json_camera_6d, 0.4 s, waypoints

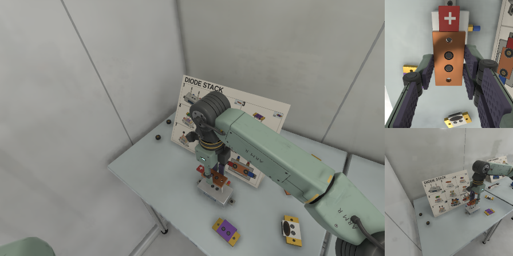R 67 142 571, 11 73 67, 62 -58 52, 37. Base. Camera 612, -11 -73 -67
{"arm": {"position": [0.067, 0.142, 0.571], "rotation": [-0.773, -0.361, 0.522, 0.624, -0.580, 0.523], "gripper": 0.037}, "base": [0.000, 0.000, 0.000]}

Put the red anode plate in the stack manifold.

{"arm": {"position": [0.068, 0.143, 0.575], "rotation": [-0.773, -0.362, 0.520, 0.624, -0.583, 0.521], "gripper": 0.030}, "base": [0.000, 0.000, 0.000]}
